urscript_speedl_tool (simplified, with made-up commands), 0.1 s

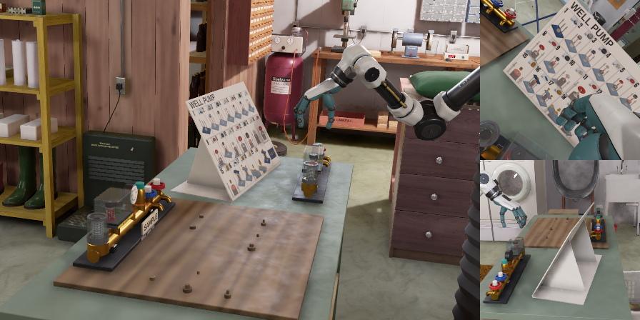R 238 394 1765, 0 100 0, -99 0 15, 65, tips 15 7 124, 21 87 126, 4 87 125, -13 87 121, -27 89 109. Base. Camera 1482, 1 28 96, 100 -4 0

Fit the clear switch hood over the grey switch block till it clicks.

halt
